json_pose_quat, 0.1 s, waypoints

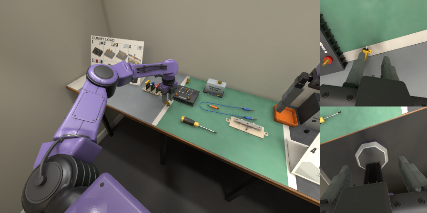R 478 -107 385, 0 0 -100, 0 -100 0, 94. L 624 362 68, 0 0 -100, -94 35 0, 34. Base. Head 36 46. Camera 116 48 622, 56 41 -72, 59 -81 0
{"right": {"position": [0.478, -0.107, 0.385], "rotation": [0.000, 1.000, -0.001, 0.001], "gripper": 0.094}, "left": {"position": [0.624, 0.362, 0.068], "rotation": [0.003, 0.572, -0.820, 0.000], "gripper": 0.034}, "base": [0.000, 0.000, 0.000], "head": [0.627, 0.799]}

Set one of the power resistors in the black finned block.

{"right": {"position": [0.477, -0.107, 0.385]}, "left": {"position": [0.638, 0.363, 0.068], "rotation": [0.002, 0.503, -0.864, 0.000]}, "head": [0.622, 0.798]}
